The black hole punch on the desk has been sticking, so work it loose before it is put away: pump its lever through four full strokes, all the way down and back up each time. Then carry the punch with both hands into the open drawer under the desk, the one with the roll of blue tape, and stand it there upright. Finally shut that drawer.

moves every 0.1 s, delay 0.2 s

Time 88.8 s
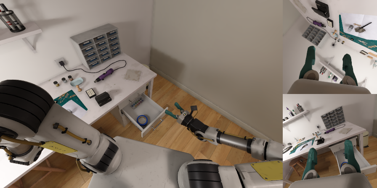C553 R543641336434507575575512565072e616586253 L394634313488550586412535467072e444543276

hold
L498500500
L492500502499497501500
L480500506497492502500
L466499510494486502500
L454497514493480502500
L447492519494475502500
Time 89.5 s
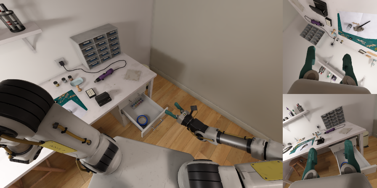C553 R543641336434507575575512565072e616586253 L391635314483551584414534463072e444543277

L444487523496469500500
L447482526499464497500e504500507
L456479529502461493500e505499507
R501499499 L470478532505459488500e506500508
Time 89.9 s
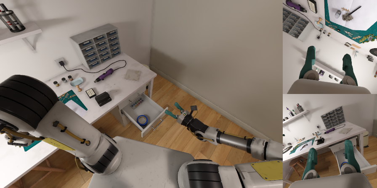C553 R543641336434507575575512565072e616586253 L371632321458557571430529435072e444544280

L489481537508460482500
L510485541510462477500
L532489547510466472500e508500511
L554493556510472468500
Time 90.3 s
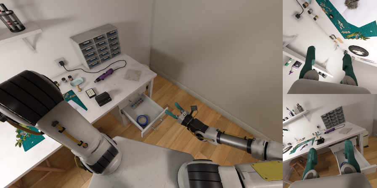C553 R543641336434507575575512565072e616586253 L358625334436563545478541411072e446544283

L579496567509480466500
L599497574507486466500
L611495571505492467500
L606494557502496472500
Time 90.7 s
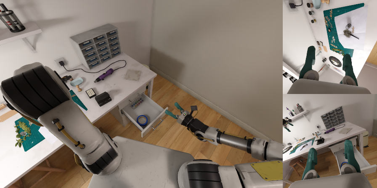C553 R543641336434507575575512565072e616586252 L377622356452582531532550419072e449544288

L588493538500499478500
L555495519499500487500
L524497507500500494500e498501502
R499499499
